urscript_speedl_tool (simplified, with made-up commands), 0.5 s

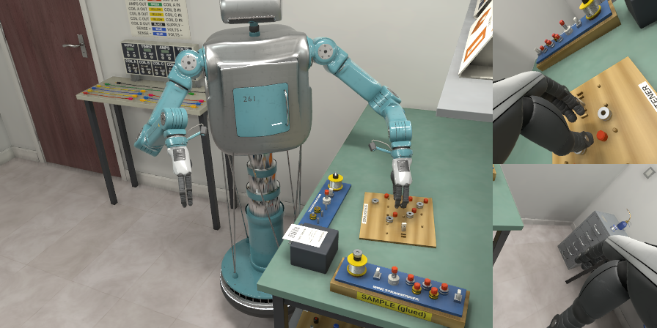R -231 757 1185, 0 100 0, 12 0 -99, 96, tips 15 -12 123, 21 106 124, 4 106 125. L 424 885 1255, -1 100 0, 2 0 100, 26, tips 16 -27 125, 23 -68 126, 6 -68 125. Base. Camera 1778, -4 49 87, 100 7 0

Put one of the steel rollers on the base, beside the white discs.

right: speedl(in_tool([0.000, 0.000, 0.000, 0.00, 0.00, 0.00]), a=5)
right: rq_move(0)
right: set_thumb([0.000, 0.000, 0.000])
right: set_index([0.000, 0.000, 0.000])
right: set_middle([0.000, 0.000, 0.000])
left: speedl(in_tool([-0.069, -0.002, 0.037, 0.00, 0.00, -0.20]), a=5)
left: rq_move(185)
left: set_thumb([0.000, 0.000, 0.000])
left: set_index([0.000, 0.000, 0.000])
left: set_middle([0.000, 0.000, 0.000])
set_base([0.000, 0.000, 0.000])
